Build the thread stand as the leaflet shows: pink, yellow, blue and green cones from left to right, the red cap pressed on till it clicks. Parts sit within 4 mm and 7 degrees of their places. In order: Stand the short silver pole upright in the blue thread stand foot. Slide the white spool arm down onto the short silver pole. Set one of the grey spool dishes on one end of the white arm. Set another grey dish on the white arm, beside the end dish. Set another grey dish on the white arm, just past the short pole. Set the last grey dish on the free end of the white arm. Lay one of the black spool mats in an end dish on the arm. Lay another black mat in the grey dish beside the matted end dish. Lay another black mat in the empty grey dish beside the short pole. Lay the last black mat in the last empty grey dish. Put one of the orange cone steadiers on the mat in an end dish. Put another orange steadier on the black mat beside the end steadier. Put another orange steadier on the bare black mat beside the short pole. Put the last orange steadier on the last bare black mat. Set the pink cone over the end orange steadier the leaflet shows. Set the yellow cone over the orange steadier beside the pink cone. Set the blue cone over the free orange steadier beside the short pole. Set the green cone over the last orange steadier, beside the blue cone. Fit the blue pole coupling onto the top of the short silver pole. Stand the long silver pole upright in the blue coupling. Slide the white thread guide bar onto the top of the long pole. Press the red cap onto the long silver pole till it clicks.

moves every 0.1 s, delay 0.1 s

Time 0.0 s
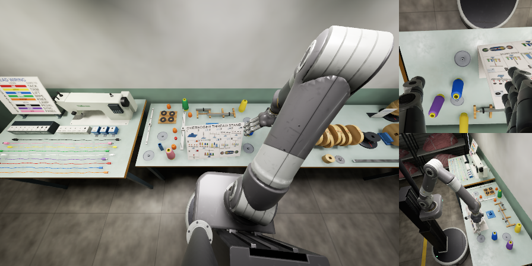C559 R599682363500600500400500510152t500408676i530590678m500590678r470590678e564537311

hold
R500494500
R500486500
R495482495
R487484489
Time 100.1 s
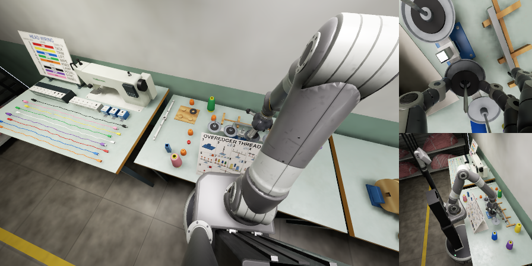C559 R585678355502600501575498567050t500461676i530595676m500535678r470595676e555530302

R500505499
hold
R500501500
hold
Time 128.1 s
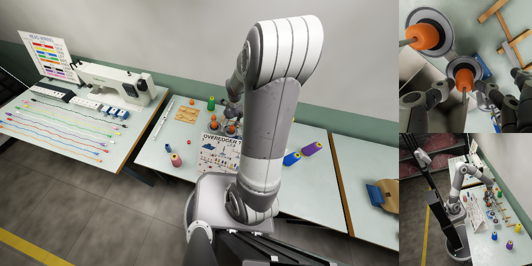C559 R551671367512598487585497553039t500466676i530594676m500528678r470595676e533533308

R490476527502515501500i500517491m500516500r500520488
R486485536503520501500t500491500i500516489r500518488
R484496541503524501500i500514489r500511492
R481507542504526501500i500511491r500508494
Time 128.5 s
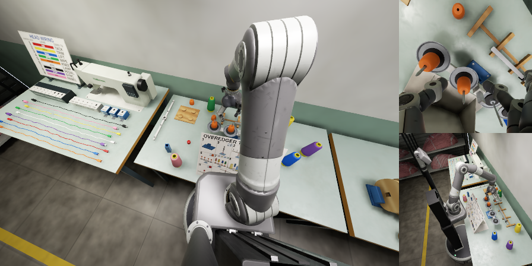C559 R545662382507599488597496525070t500452676i530617663m500545678r470620661e530535312

R481514541505526501500
R480520537505526501500
R479524535505526500500i500502499r500501499
R480529531505526499500
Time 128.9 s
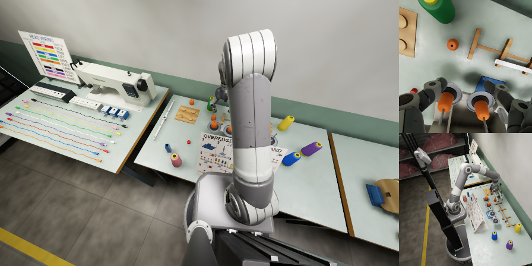C559 R538669397503600491599496490070t500452676i530624657m500546678r470624658e526543321

R481534527506526499500
R485538520505524499500
R489539513504521499500
R494532507503513499500
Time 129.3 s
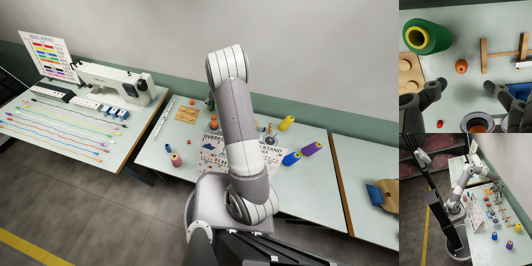C559 R530686409503600496587496450070t500452676i530625657m500546678r470625657e517558333

R498523502503506499500
R501511500
R501504499
hold
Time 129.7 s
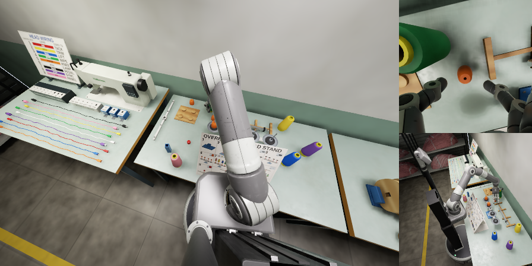C559 R529693409503600498584496445070t500452676i530625657m500546678r470625657e515561335

hold
R500513500t500504500m500496500
R500526500t500512500m500488500
R500526500t500512500
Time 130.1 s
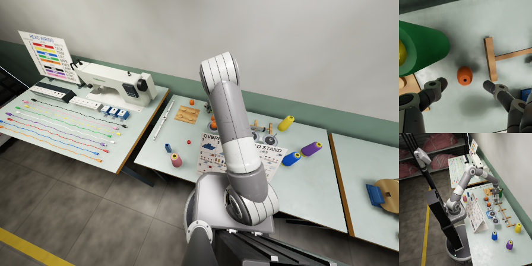C559 R529698409503600498584496445063t500455676i530625657m500542678r470625657e515564338

R500517500t500512500m500488500
R500508500t500512500m500488500
Rt500502500m500497500r500499500
Rt500507498i500497502m500490497r500496503
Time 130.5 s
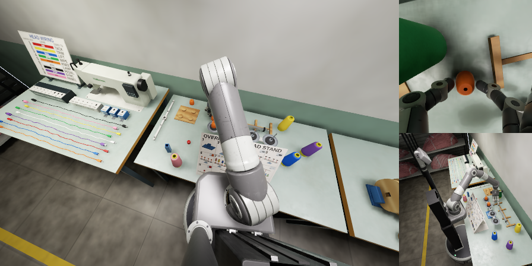C559 R529703409503600498584496445038t500468676i530625657m500529678r470625657e515567339

Rt500502500i500499500m500499500r500501499
Rt500506499i500498502m500492499r500499501
R500498500t500511497i500494505m500485496r500495504
R501489499t500514495i500492506m500478492r500492506
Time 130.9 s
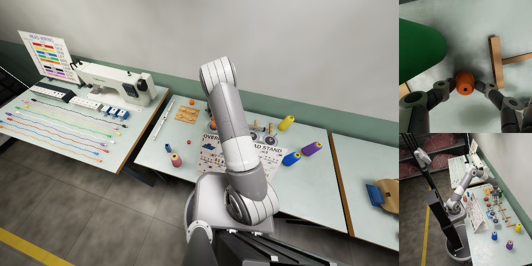C559 R529703409503600498584496445031t500470675i530623658m500525677r470623658e515567339

R503478498500499500500i500492506r500492506
R510467493499496500500t500515496i500492506m500479493r500492506
R518459488499491500500i500492505r500492505
R526455481500486500500i500492505m500479492r500492505
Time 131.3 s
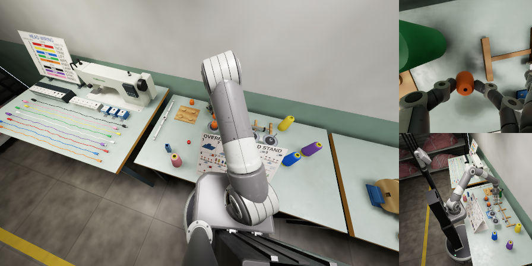C559 R532692407504600498586496449029t500472675i530612667m500524677r470613666e516561335

R531455474500483500500t500514496i500492505r500492505
R532457470499482500500t500513496i500492505m500479492r500493504
R532459467498482500500i500492505m500480493r500493504
R531461465498482499500t500512496i500493503m500481493r500493504
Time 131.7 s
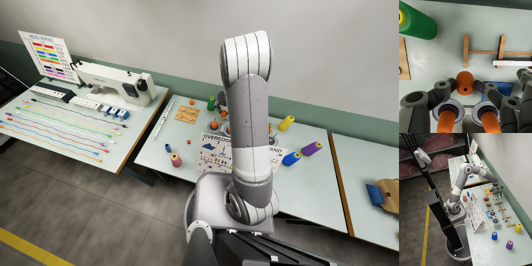C559 R547671394504600500597497476029t500472675i530601674m500524677r470603672e528540318

R531462463499481499500r500494503
R531463461499481499500t500511497i500497501m500482494r500494503
R531465459499482500500i500498501
R532469458498482500500
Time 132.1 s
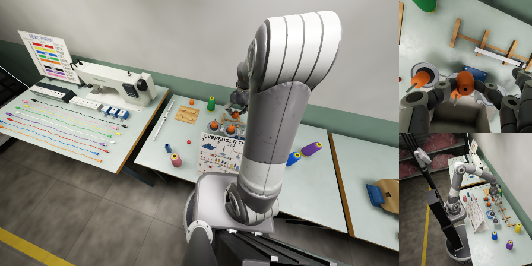C559 R560654377504600501600496505029t500472675i530596676m500524677r470596675e536527298

R534472457498481499500
R535477456499482499500m500483494
R535484457499484499500t500511497
R531497464498488499500
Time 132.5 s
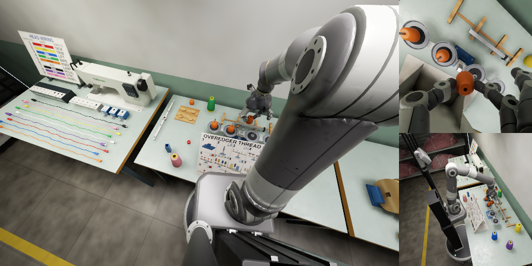C559 R575644358505600502595495531029t500472675i530595676m500524677r470595676e543521279

R525509475498493500500
R516516486
R508518493
R503511498
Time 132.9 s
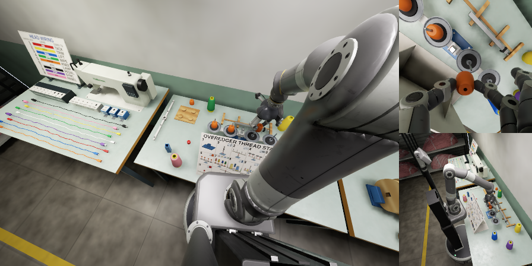C559 R582649350504600501593496537029t500472676i530595676m500524677r470595676e544521277

hold
R500500500
hold
R500501502
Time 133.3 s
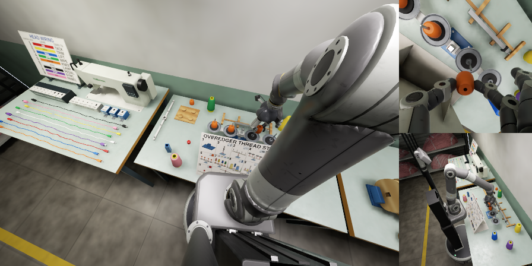C559 R582651350505600501593495537029t500472676i530595676m500524677r470595676e545521279

R504502510
R507505518501500500500
R505508514
R502510504
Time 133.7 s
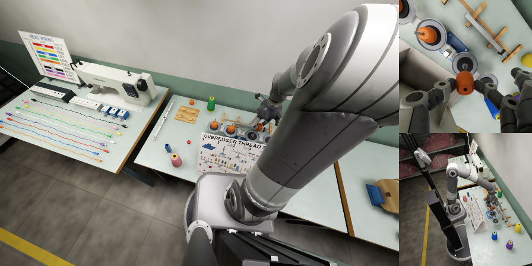C559 R584653355504600501593495537029t500472676i530595676m500524677r470595676e544523285

R500513500
R500518500
R501524500
R501529499
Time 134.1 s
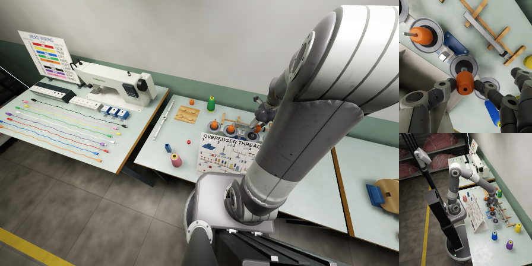C559 R584661355505600501593495537029t500472676i530595676m500524677r470595676e545525292

R500529500
R500525500
R500518499
R500512499
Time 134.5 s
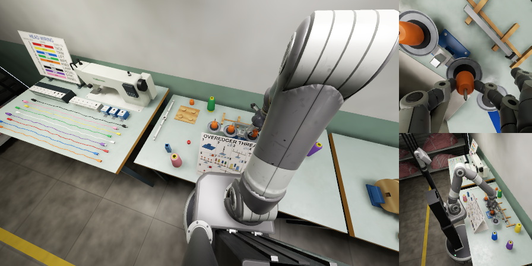C559 R584672355505600501593495537029t500472676i530595676m500524677r470595676e546528300

R500505500
R500501500
hold
hold
hold
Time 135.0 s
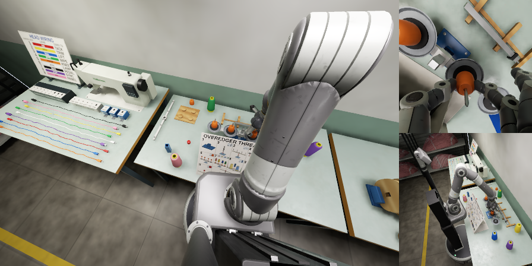C559 R585674355505600502593495537029t500472676i530595676m500525677r470595676e546529301

R500500500t500505499m500492498
R500499500t500501500m500499500
Rt500499500m500501500
R500497500t500497500m500502500
R500488501t500496500m500503500
R498477502500499500500t500492500i500508496m500508500r500508496
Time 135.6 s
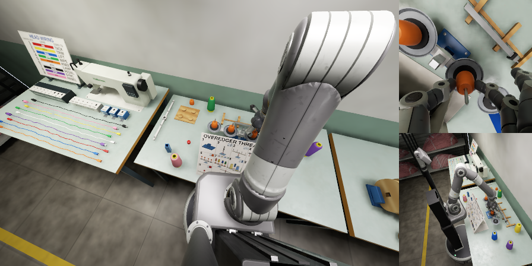C559 R585671355505600502593495537035t500469676i530595676m500527678r470595676e546528299

R491468509499495500500t500484500i500519490m500516500r500519490
R482463519499490499500t500485500i500520488m500516500r500520488
R472468530499483499500i500516489m500512500r500518488
R464475536498476499500t500494500i500511492r500512491
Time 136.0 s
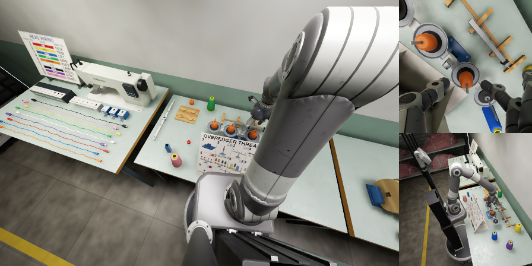C559 R577657363505600502586494551066t500454676i530615665m500544678r470616664e543525292

R460485540497473499500i500509493r500508493
R458492541498472499500i500506495r500504496
R458498541499471499500
R458501540499472499500i500501499r500502498
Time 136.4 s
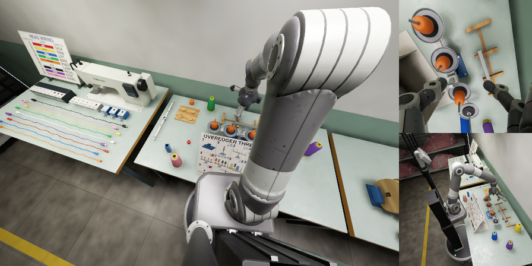C559 R559652381507600501557495582071t500452676i530623658m500546678r470623658e538528300

R458504539499472498500
R457507539500472498500i500502498
R457509538500472499500
R457511538500472499500
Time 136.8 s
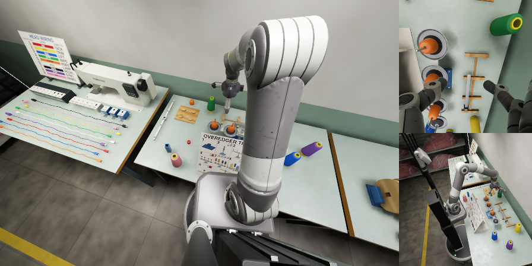C559 R541655398509600503517496598071t500452676i530623659m500546678r470624657e533535312

R458513538500472498500i500503497
R457514537501472498500
R458516536502472499500
R459517535502472499500
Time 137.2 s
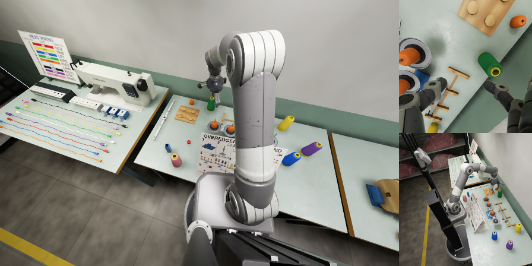C559 R522661415510599506474496596071t500452676i530623659m500546678r470624657e528545325

R459518535502472498500
R458519535502472498500
R459521535502472499500
R460523535502472499500
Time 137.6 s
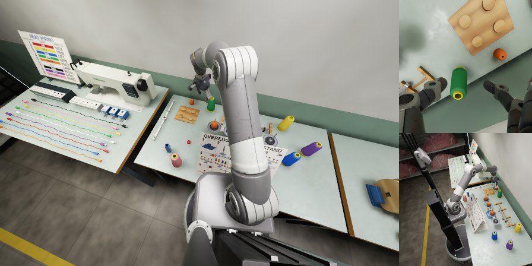C559 R504669431509599511435497576071t500452676i530622659m500546678r470624657e522559337

R461526534502472499500
R462529532503473499500
R469534529503478500500
R477537524502485500500
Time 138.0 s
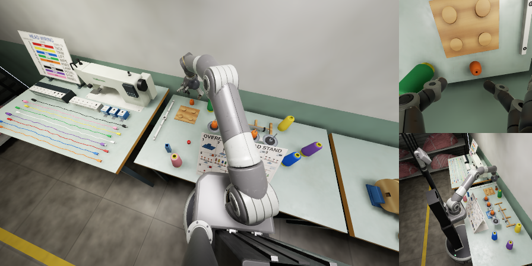C559 R488682445505599516411497546071t500452676i530622659m500546678r470624657e517580347

R488533517502492500500
R496524509
R501511503502499501500
R501503501
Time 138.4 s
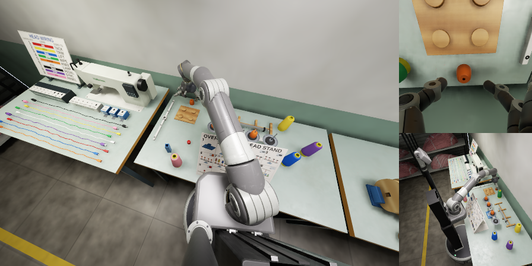C559 R484693449504598517408497538071t500452676i530622659m500546678r470624657e515591350

hold
hold
R502513502t500504500i500502498m500496500
R504526503t500512500m500488500
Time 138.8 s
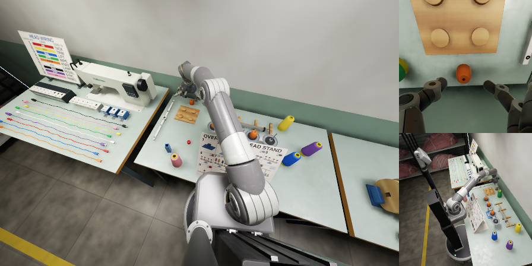C559 R484693450503598518408496538071t500452676i530622659m500546678r470624657e515591350

R503527503t500512500m500488500
R501517503500500500500t500512500m500488500
R501507501t500513500m500488500
Rt500503499m500496499r500499501
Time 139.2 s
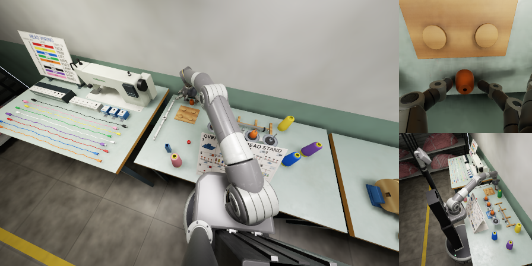C559 R485703451504598517408497538041t500466676i530621660m500531678r470624657e515599352

Rt500508498i500500499m500489497r500497503
R500500500t500502500i500503497m500499500r500501500
Rt500507498i500502498m500491498r500498502
R500498500t500512497i500500499m500484495r500492506
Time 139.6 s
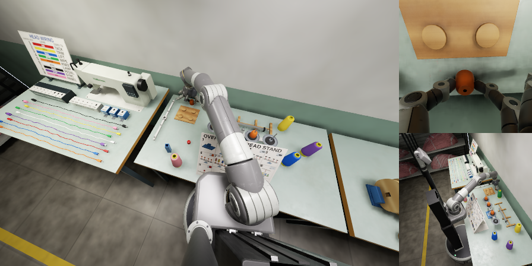C559 R485703451503598518408496538032t500471675i530619662m500526677r470624658e515599352

R500489499t500515495i500496503m500478492r500493506
R502479497t500514496i500494505m500480493r500492506
R509472489500502500500t500515496i500496503m500479493r500492506
R517469479500504500500i500497502r500492506
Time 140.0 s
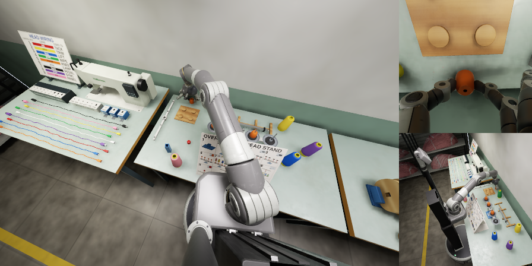C559 R486697450504598518408496539029t500472675i530612668m500524677r470615664e515595351

R525469469500508500500i500497502r500492505
R531472463499512500500t500513496i500497502m500480493r500492505
R535475460499516500500t500512496i500497502m500481493r500492505
R538477460499519500500t500511496m500483494r500492505
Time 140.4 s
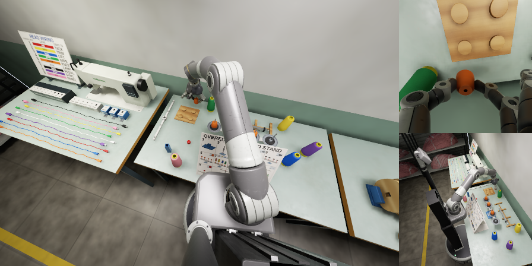C559 R500683433506598518416495554029t500473675i530608670m500525677r470604672e522565340

R539477460499519500500t500510497r500494503
R540478462499519499500r500497501
R540478462499520499500r500499500
R541478463498520500500r500497501
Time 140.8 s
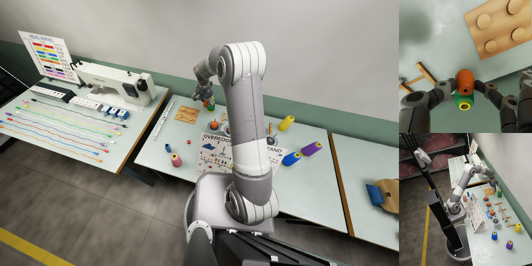C559 R515675418510598516433495574029t500472675i530607671m500525677r470598675e526551330

R543478464498519500500
R544478465499519499500
R543478466499520499500
R544478466499520499500
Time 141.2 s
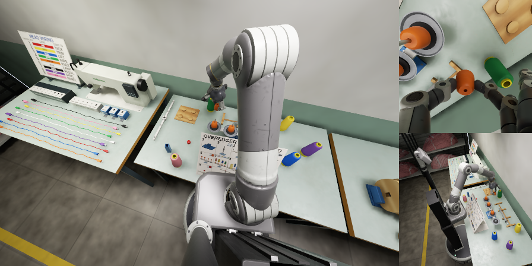C559 R535664400515598512460495592029t500472675i530607671m500525677r470596676e532536314

R546479467499520500500
R546480468499519500500
R546480468499519499500
R546480469498519499500
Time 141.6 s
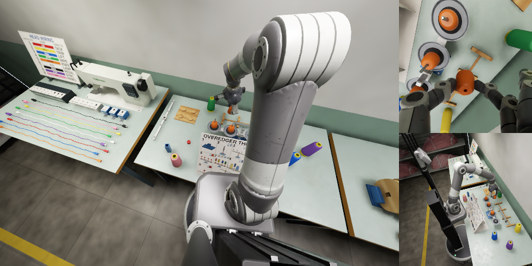C559 R555655385517598507489495599029t500472675i530607671m500525677r470596676e537528300

R548480470499520500500
R549482470499520500500
R550483470499519499500
R550484471499519499500
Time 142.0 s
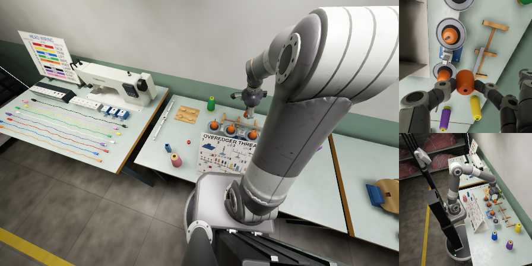C559 R576647371518598501518495598029t500472675i530607671m500525677r470596676e542524290

R550487471499519500500
R551489471499518500500
R552493472499514499500
R552499472499509499500
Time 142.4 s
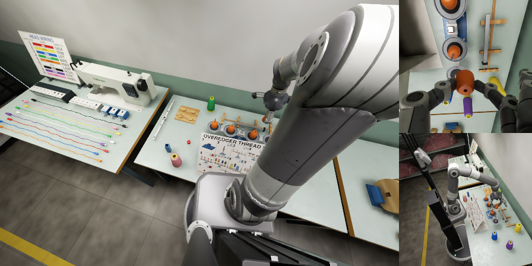C559 R596642359518598496541496591029t500472675i530607671m500525677r470596676e545523286

R546508476
R537516481500501499500
R522520489
R510519495
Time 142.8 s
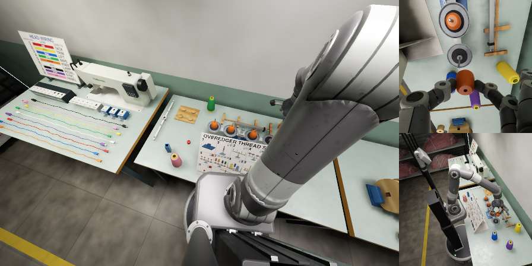C559 R614647349518598495547496588029t500472675i530607671m500525677r470596676e550524287

R503511498
hold
R499500500
hold
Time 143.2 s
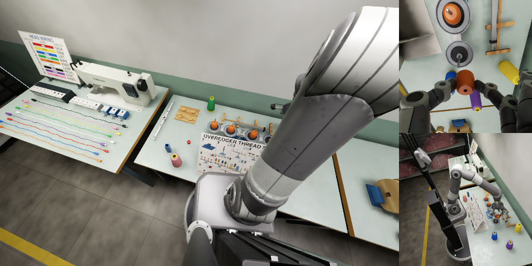C559 R615651348518598495546496589029t500472675i530607671m500525677r470596676e551525290

hold
hold
R490502496
R482505494
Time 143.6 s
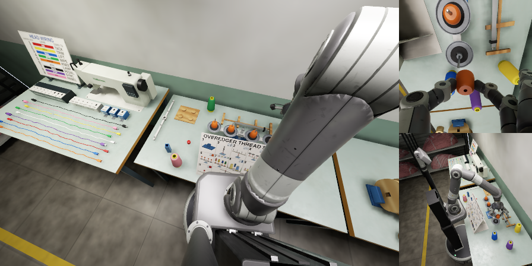C559 R614651348518598495546496588029t500472675i530607671m500525677r470596676e551525289

R486507495500500500500
R495510498
R500515500
R501518501
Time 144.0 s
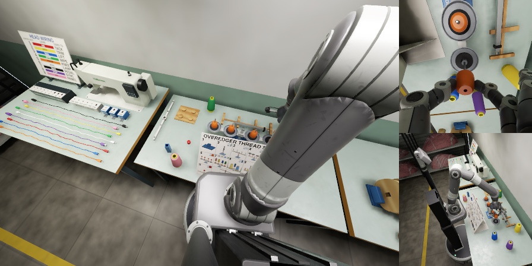C559 R610656346518598495546496588029t500472675i530607671m500525677r470596676e550525290

R500524500
R500528500
R500529500e502509523
R500526499
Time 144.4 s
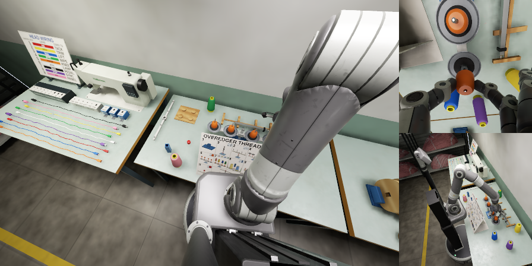C559 R610668347518598495547496588029t500472675i530607671m500525677r470596676e552529299

R500519500
R500511500
R500505500
hold
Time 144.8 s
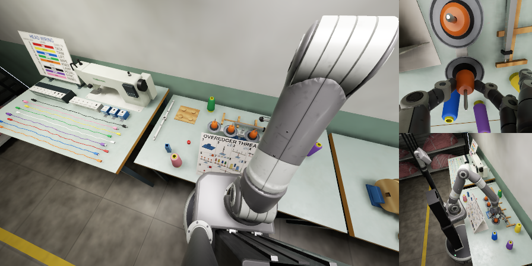C559 R610674347518598495546496588029t500472675i530607671m500525677r470596676e553531304

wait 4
R500499500t500507498m500488496r500499500
Rt500502499m500496499
R499498500t500499500m500501500r500501500
R499496500t500498500m500502500r500501500
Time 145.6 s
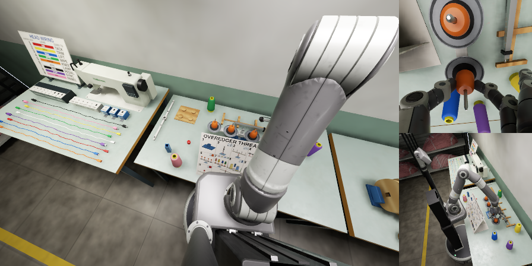C559 R610673347518598495546496588031t500471676i530607671m500526677r470595676e553531303

R498488501t500497500m500503500
R494479502t500496500m500504500
R483470504t500488500i500509494m500512500r500514492
R472464505t500481500i500510493m500520500r500517490
